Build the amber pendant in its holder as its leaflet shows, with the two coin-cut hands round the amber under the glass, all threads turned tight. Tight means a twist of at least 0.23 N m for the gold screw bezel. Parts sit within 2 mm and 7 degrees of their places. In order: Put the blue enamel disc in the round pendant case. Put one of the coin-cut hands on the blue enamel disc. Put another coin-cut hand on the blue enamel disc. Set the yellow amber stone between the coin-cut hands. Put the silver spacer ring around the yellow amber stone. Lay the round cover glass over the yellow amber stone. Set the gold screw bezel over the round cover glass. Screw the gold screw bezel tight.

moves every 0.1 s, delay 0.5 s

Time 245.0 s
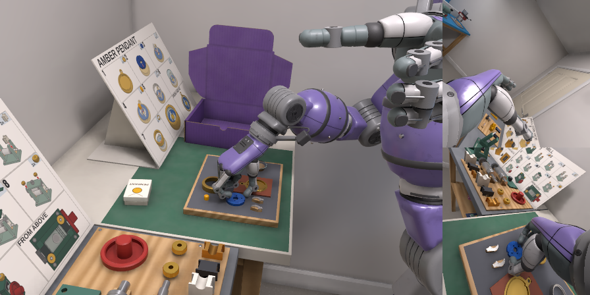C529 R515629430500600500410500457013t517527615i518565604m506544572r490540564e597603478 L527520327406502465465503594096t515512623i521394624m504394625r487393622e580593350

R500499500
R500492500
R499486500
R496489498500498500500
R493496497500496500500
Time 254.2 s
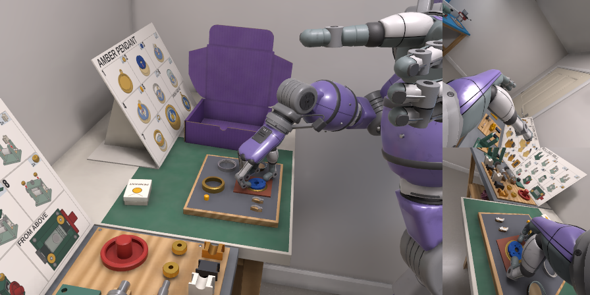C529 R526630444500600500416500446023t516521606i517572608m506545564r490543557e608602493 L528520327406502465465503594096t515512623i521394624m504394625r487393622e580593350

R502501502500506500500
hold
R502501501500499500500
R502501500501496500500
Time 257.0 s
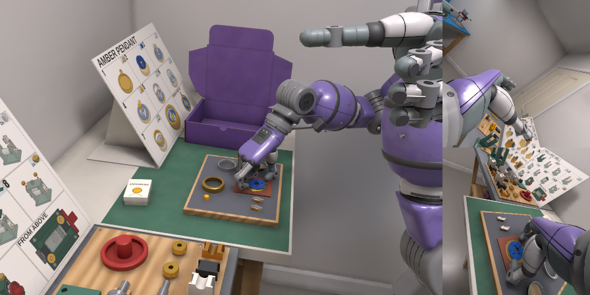C529 R526631444500600500418500442031t515515607i516579608m506544573r490541565e608602494 L528520327406502465465503594096t515512623i521394624m504394625r487393622e580593350

hold
hold
hold
hold
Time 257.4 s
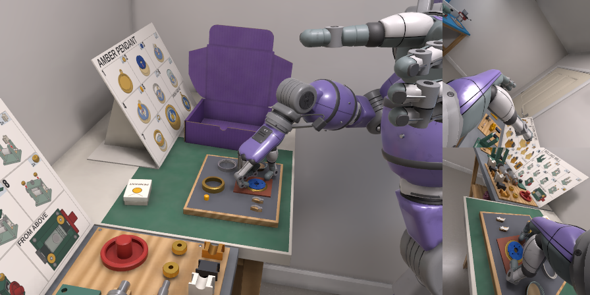C529 R526630444500600500418500442031t515515607i516579608m506544574r490541565e608601494 L528520327406502465465503594096t515512623i521394624m504394625r487393622e580593350

hold
R500499500t501505499i500495500
R500497500t502511499i501489500
R500495500t500502500i500498500
R500494500500501500500t500503499i500497499m500500497r500500497
R500490497500503500500t501500500i500496500m501500500r500499500
R499488492499506500500t501502500i501495500m500500501
R499491484499517500500t500502500i500496500
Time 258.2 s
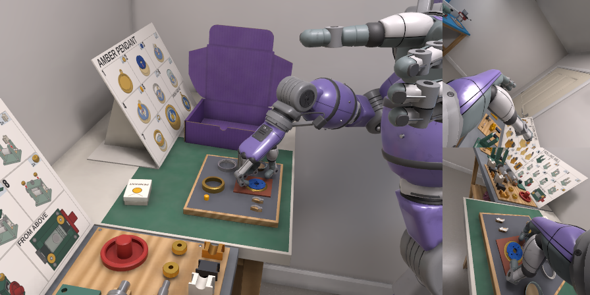C529 R526629444500600500418500442030t516516607i516578608m506544574r490541566e608601494 L528520327406502465465503594096t515512623i521394624m504394625r487393622e580593350

R499497478500529501500t500504500
R499502472500539502500t499500500
R499504471500543502500t500502499i500497499m500500499r500501499e500513452
R500508478500536502500t500501500i500499500m501500500r500501500e496505469
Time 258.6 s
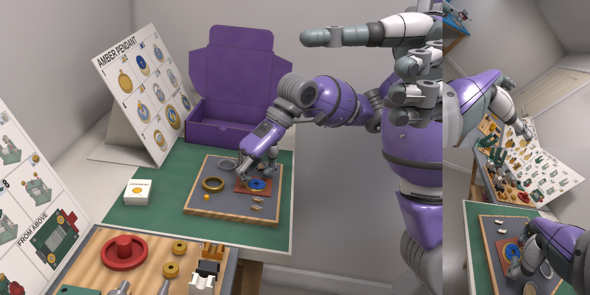C529 R526626444499600500417500444020t516522606i517571607m506544573r490540565e607601494 L528520327406502465465503594096t515512623i521394624m504394625r487393622e580593350

R499511488501524502500t500501500i500499500m500500499e495501487
R500510495500512501500t500503499i500497499m500500498r500500498e498500495
Rt501501500i500501500m500500501r500499500
Rm500500501r500500501
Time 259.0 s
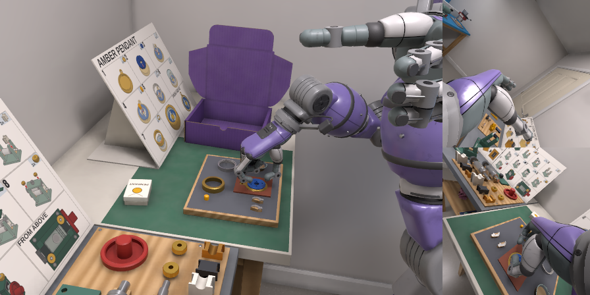C529 R526624436498600499403498477016t517525606i517567607m506544574r490540566e607606480 L528520327406502465465503594096t515512623i521394624m504394625r487393622e580593350

hold
hold
hold
hold
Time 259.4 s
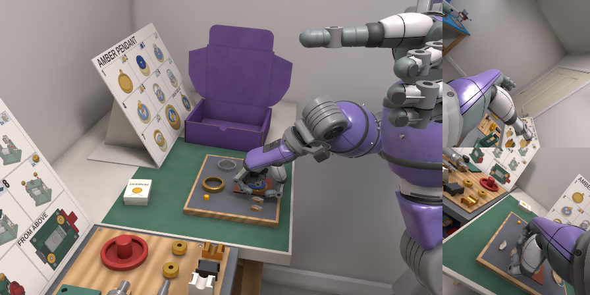C529 R526628429496600500401496516013t517526606i517566607m506544573r490541566e606608471 L527521327406502465465503594096t515512623i521394624m504394625r487393622e580593350

R500503500500501500500e499500502
R500506501500503500500e498499504
R500506501e497498506
R500505500e497497507
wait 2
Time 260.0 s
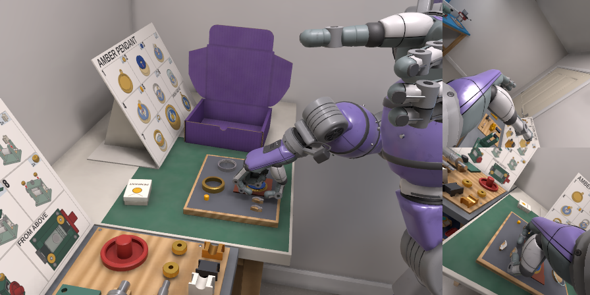C529 R526628429496600500401496516013t518527606i517567607m506544574r490541566e606607472 L528520327406502465465503594096t515512623i521394624m504394625r487393622e580593350

R500500500
hold
Rt500502500i500498500
Rt500505500i500496500
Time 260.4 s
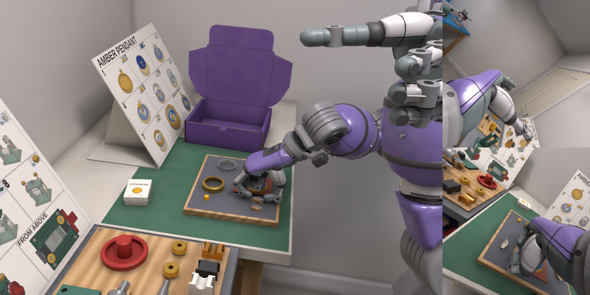C529 R526630429496600500402496518013t518527606i517567607m506544574r490541566e605607474 L528520327406502465465503594096t515512623i521394624m504394625r487393622e580593350

Ri500496500
Ri501496500
Rt500499500i500499500r500500499
Rt500500499i500498499m500500498r500500498
Rt500501499i500497499m500500497r500500497
Rt500502499m500500497r500500497
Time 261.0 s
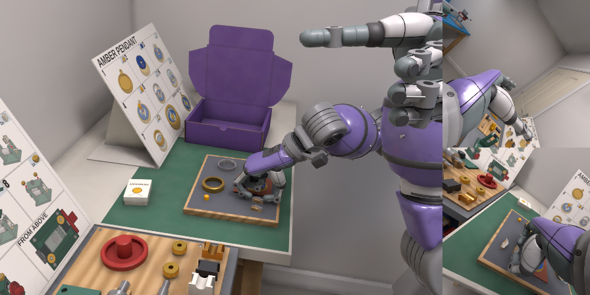C529 R526630430496600500402496518011t518529606i517565607m506544574r490541566e605607474 L527520327406502465465503594096t515512623i521394624m504394625r487393622e580593350

Rm500500497r500500497
hold
Rm500500498
hold
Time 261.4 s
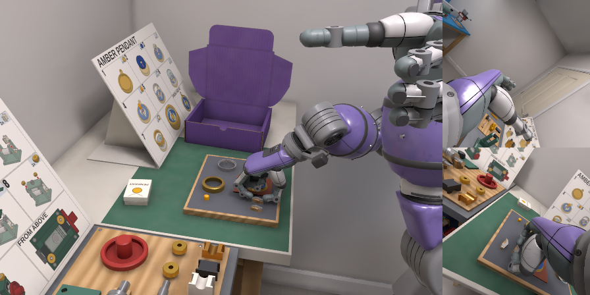C529 R526630430496600500402496518010t518529606i518564608m506544574r490541566e605607474 L527520327406502465465503594096t515512623i521394624m504394625r487393622e580593350

R500499500
R500498500
R500497500
R500495500
R500490500
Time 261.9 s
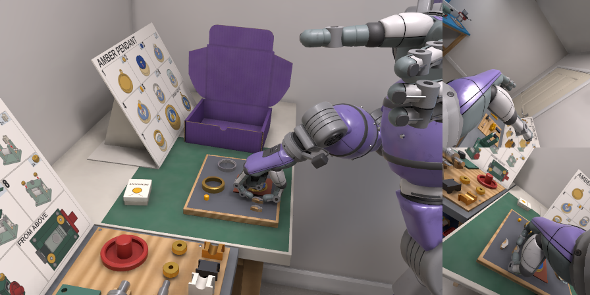C529 R526630429496600500402496518010t518529606i518564608m506544569r490541562e605607474 L528520327406502465465503594096t515512623i521394624m504394625r487393622e580593350

R500486503
R501488514500499500500
R502492525500498500500
R504498533500497500500
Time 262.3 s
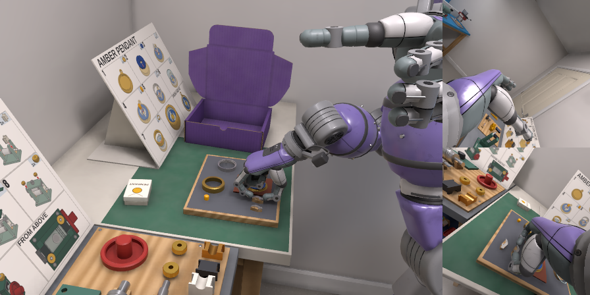C529 R526629430496600500402496518010t518529606i518564608m506544569r490541562e605607474 L527520327406502465465503594096t515512623i521394624m504394625r487393622e580593350

R504503533500497500500
R503508525500497500500
R501511515
R500509506
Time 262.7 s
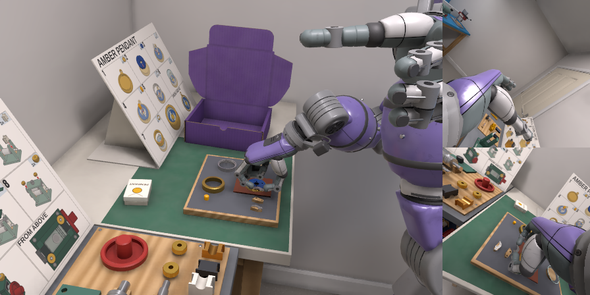C529 R526625433496600500402496518010t518529606i518564608m506544569r490541562e604606475 L527520326406502465465503594096t515512623i521394624m504394625r487393622e580593350

hold
hold
hold
hold
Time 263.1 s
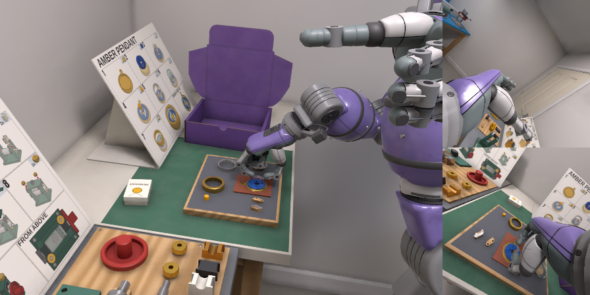C529 R527626445496600500401496513010t518529606i518564608m506544569r490541562e609605486 L528520327406502465465503594096t515512623i521394624m504394625r487393622e580593350

hold
hold
R500501500500498500500
R500503500499498500500
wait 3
R500498500
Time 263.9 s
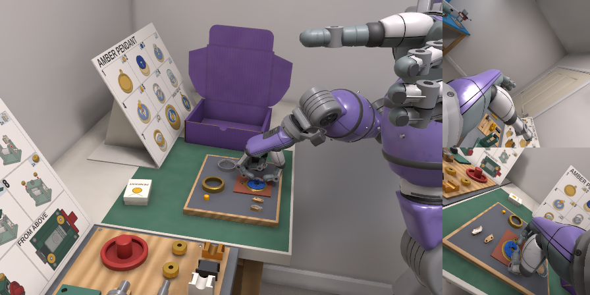C529 R527628446496600500401496513010t518529606i518564608m506544569r490541562e610605487 L528520327406502465465503594096t515512623i521394624m504394625r487393622e580593350

R501497501
R500499501500499500500
R500501500
R500502500
hold
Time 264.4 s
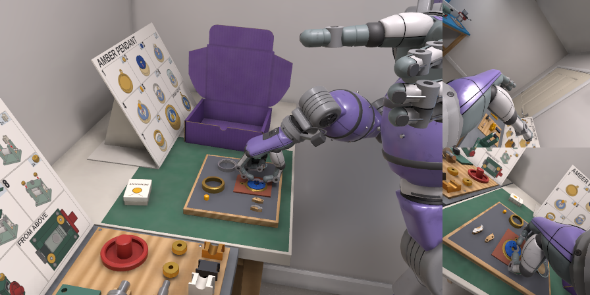C529 R527629446496600499401496512010t518529606i518564608m506544569r490541562e611605488 L528520327406502465465503594096t515512623i521394624m504394625r487393622e580593350

R500501500
hold
hold
hold
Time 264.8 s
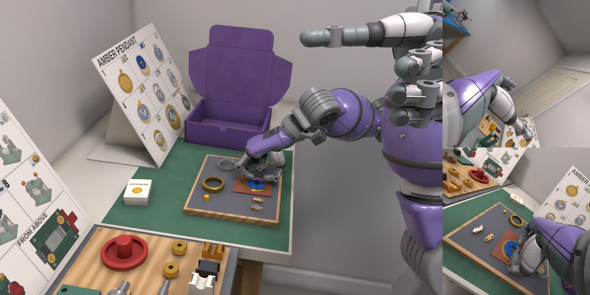C529 R527628446496600499401496511010t518529606i518564608m506544569r490541562e611605488 L528520327406502465465503594096t515512623i521394624m504394625r487393622e580593350

R500501500
R500502500
Re498499503
R500501500
R500501500
R500502500
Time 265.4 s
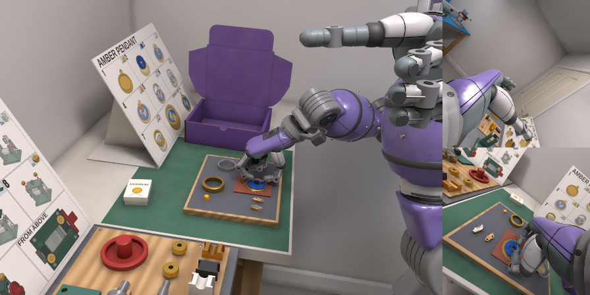C529 R527629446496600499401496511010t518529606i518564608m506544569r490541562e611605488 L528520327406502465465503594096t515512623i521394624m504394625r487393622e580593350

hold
hold
hold
Rt500501500i500498499
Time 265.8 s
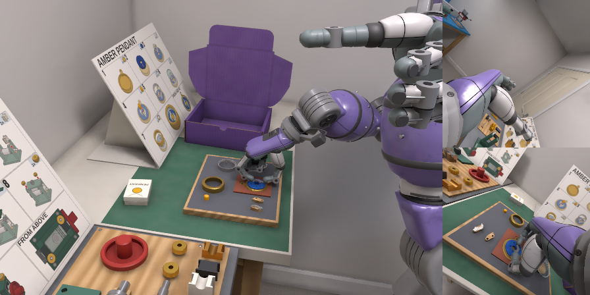C529 R527629446496600499401496511010t518529606i518564608m506544569r490541562e610605489 L527520327406502465465503594096t515512623i521394624m504394625r487393622e580593350

Rt499500500i500499500
Rt500499500i500501500
Rt500498500i500502500
Rt500497500i500504500
Rt499495500i499505500m500500503r500500502
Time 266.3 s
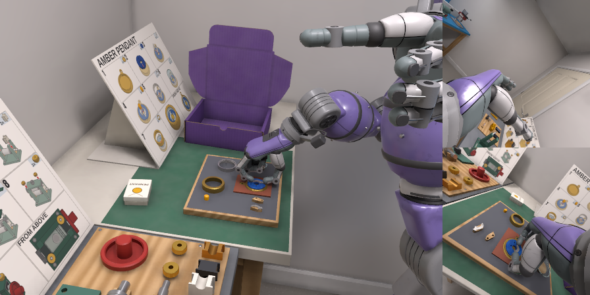C529 R527630446496600499401496511010t518529606i518564608m506544569r490541562e611605489 L528520327406502465465503594096t515512623i521394624m504394625r487393622e580593350

Rm500500504r500500503
Rt500498500m500500504r500500503
Rm500500503r500500502
Rr500500502
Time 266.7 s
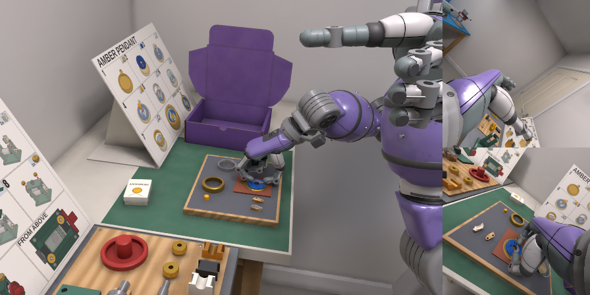C529 R527630446496600499401496511011t517528606i518565608m506544569r490541562e611605489 L528520327406502465465503594096t515512623i521394624m504394625r487393622e580593350

hold
hold
R500499500
R500498500
